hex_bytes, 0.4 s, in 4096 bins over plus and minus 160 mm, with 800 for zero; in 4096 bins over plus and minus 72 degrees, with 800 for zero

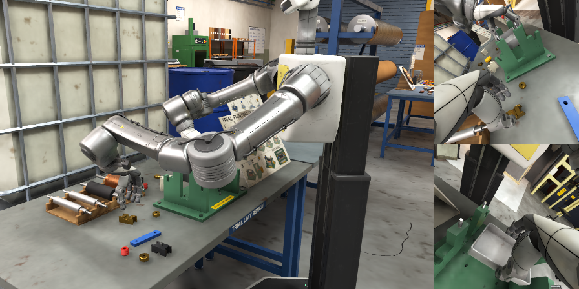R -43 422 1231, 0 100 2, 85 1 -53, 72, tips 11 6 134, 25 94 135, 6 95 135, -11 95 131. L -258 468 1039, 0 100 0, -37 0 -93, 42, tips 14 -21 134, 25 -79 135, 6 -80 135, -11 -81 131. Base. Camera 539, 1 26 97, 100 -2 0

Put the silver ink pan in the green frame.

7F4816A1980080080072780680B7F9800800800800800800800800800800800800800800800983800800800800800800800800800800800800800800800
